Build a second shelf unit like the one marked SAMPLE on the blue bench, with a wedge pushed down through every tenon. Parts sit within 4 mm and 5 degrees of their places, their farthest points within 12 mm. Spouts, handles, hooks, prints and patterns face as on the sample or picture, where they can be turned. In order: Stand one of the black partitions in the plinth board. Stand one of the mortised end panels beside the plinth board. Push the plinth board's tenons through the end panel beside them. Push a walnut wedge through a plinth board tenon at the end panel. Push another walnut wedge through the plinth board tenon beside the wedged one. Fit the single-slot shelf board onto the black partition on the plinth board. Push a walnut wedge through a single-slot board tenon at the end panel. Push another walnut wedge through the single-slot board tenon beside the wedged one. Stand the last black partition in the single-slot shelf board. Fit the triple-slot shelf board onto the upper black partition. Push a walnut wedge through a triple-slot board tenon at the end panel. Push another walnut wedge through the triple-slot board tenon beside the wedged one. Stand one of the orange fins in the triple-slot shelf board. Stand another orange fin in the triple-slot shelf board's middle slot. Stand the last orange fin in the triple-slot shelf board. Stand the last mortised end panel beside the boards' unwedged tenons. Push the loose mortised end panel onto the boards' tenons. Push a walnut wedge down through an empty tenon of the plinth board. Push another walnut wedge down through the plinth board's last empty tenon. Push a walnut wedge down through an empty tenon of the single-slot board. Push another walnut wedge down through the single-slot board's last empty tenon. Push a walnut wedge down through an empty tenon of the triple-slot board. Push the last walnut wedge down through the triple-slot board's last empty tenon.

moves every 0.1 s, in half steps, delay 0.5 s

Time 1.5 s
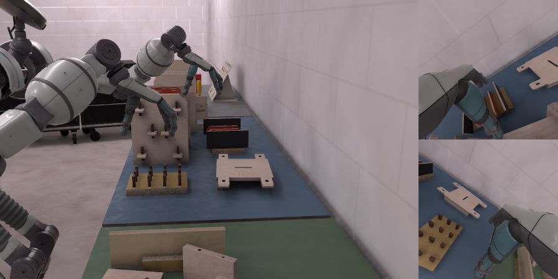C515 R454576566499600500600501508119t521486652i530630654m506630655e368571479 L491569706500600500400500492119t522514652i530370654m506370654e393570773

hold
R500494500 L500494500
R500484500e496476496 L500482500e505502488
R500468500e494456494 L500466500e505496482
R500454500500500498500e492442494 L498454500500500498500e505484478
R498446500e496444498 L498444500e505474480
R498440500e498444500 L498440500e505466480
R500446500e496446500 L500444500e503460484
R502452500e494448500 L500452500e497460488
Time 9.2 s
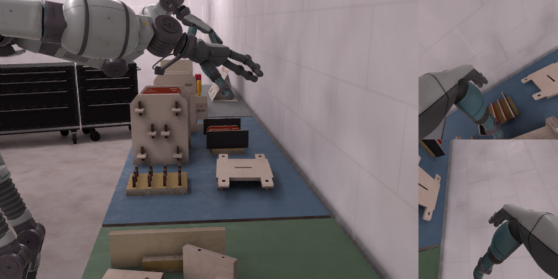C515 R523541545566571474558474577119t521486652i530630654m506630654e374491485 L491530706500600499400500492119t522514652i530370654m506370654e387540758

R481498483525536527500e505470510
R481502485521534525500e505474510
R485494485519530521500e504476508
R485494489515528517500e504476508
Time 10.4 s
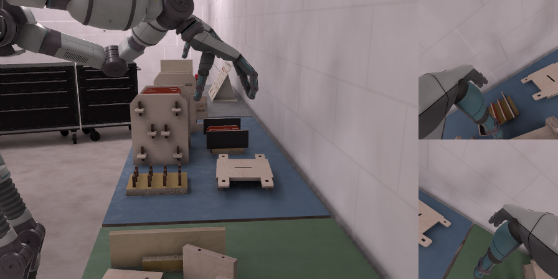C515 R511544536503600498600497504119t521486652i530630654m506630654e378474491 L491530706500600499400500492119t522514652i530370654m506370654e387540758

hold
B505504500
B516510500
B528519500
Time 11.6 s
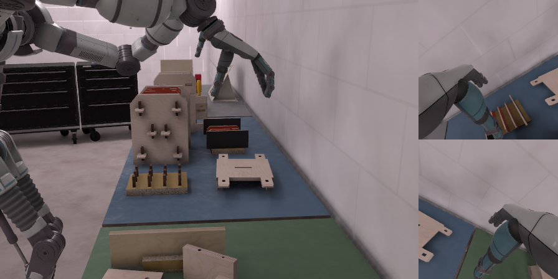C515 R526544549500600500600500499119t521486652i530630654m506630654e392473502 L508530719500600500400500492119t522514652i530370654m506370654e401540769

hold
hold
hold
hold
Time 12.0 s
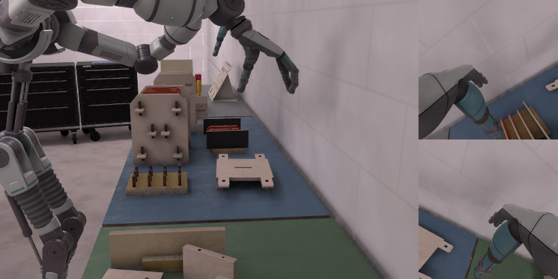C515 R543544563500600500600500499119t521486652i530630654m506630654e410473517 L525530734499600499400499492119t522514652i530370654m506370654e419540783

hold
hold
hold
hold
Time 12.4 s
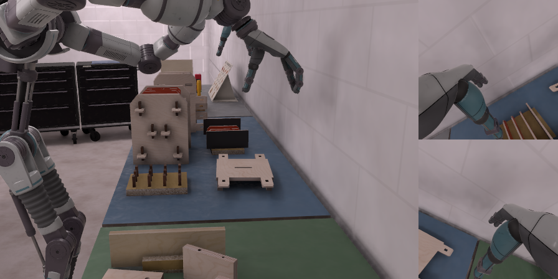C515 R545544564500600500600500499119t521486652i530630654m506630654e414473520 L527530735500600499400499492119t522514652i530370654m506370654e423540786

hold
hold
hold
hold
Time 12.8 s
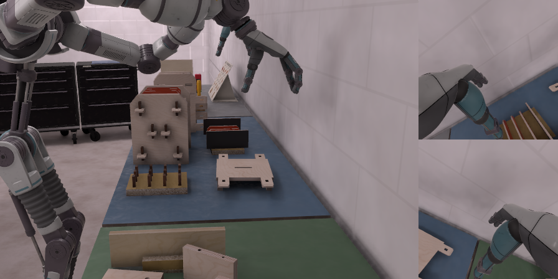C515 R546544564500600500600500499119t521486652i530630654m506630654e414473520 L527531735499600499400499492119t522514652i530370654m506370654e422540786

R502500502i502500500m501500500 L502500502
Ri503500500m502500500
Ri503500500m503500500
hold
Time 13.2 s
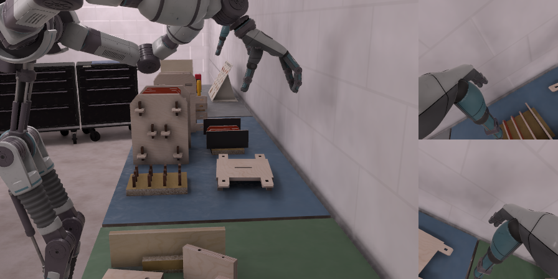C515 R545544564500600500600500499119t521486652i530630654m506630654e414473520 L526530735500600500400500492119t522514652i530370654m506370654e423540786

hold
hold
hold
hold
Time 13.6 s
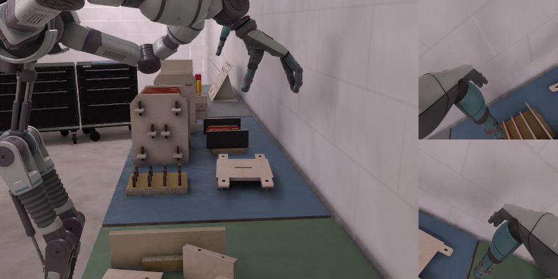C515 R545544564500600500600500499119t521486652i532629654m507630655e414473520 L527530735500600499400500492119t522514652i530370654m506370654e423540786

hold
Li502500500m501500500
Li503500500m502500500
Li503500500m503500500
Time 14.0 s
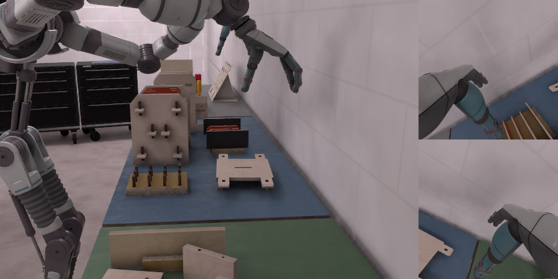C515 R545544564500600500600500499119t521486652i533629654m509630654e414473520 L527530735500600499400500492119t522514652i530370654m506370654e423540786

hold
hold
hold
hold
R495510524500492500500t500501500i500496501m500499500 L499504522500498500500
